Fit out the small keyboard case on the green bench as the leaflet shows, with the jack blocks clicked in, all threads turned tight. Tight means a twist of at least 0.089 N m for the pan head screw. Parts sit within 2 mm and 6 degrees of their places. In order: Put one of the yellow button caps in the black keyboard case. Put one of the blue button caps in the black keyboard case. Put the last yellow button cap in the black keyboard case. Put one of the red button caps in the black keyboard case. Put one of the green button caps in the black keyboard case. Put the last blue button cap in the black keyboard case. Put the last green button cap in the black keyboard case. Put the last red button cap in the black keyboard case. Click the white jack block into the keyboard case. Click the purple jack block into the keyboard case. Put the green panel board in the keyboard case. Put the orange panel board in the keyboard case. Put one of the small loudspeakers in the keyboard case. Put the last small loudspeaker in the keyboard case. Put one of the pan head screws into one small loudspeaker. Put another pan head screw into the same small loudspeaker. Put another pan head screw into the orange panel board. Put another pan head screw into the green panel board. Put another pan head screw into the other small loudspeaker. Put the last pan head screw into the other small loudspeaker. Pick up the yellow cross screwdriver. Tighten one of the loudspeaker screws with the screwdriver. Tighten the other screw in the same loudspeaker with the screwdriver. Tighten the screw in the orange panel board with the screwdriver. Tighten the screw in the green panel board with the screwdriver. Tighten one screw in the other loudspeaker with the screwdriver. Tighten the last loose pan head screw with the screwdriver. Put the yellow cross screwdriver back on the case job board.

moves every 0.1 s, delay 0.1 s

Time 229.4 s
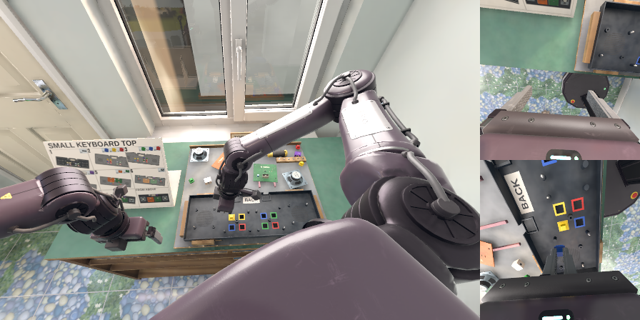C551 R483666317480598502495501400011e559561337 L422647287500600500600500505110e381541237 E467551

R516512473499492501500
R512513480499494500500
R507511488500496500500
R503509494
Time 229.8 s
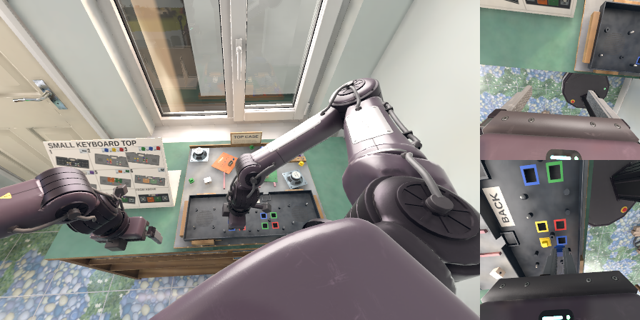C551 R488672309479598499505500400011e562564336 L422647287500600500600500505110e381541237 E467551

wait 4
R500500499
hold
hold
hold
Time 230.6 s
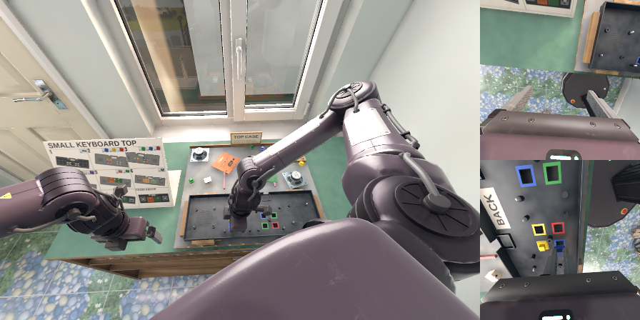C551 R489673308479598499505500400011e562565336 L422647287500600500600500505110e381541237 E467551

hold
hold
R500499499
R499499499
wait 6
R501505499e495500501
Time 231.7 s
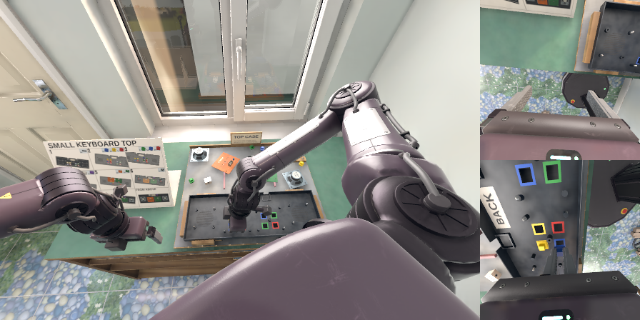C551 R488673308479598499505500400011e561565336 L422647287500600500600500505110e381541237 E467551

R501510499
R500511499
R500510499
R500508499
